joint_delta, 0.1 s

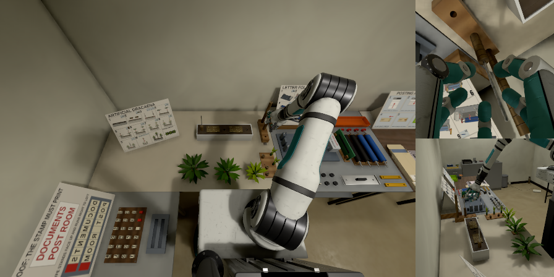R joints 26 56 91 -117 -14 95, 692 -252 211, 49 0 -87, 87 0 49, 46, tips 0 -31 146, 29 -10 146, 18 25 147, -18 25 147, -29 -10 147. Torso joints 866. Base. Head 0 57. Camera 13 184 1049, 54 0 -84, 0 -100 0

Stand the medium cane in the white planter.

R499544453497501504501t500500500i500500500m500500500r500500500l500500500 B500500500
